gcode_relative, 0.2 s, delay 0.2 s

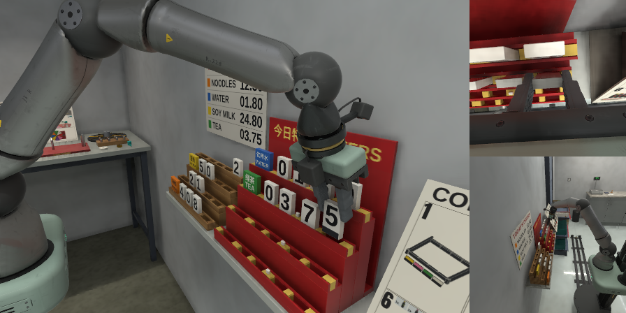R 555 -401 188, 34 0 -94, 1 -100 0, 35. Base. Camera 184 -683 408, 50 82 -28, 85 -52 0

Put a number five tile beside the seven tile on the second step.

G91 G1 X0.1 Y-0.5 Z-6.0 A0.0 B0.0 C0.0 S25.9
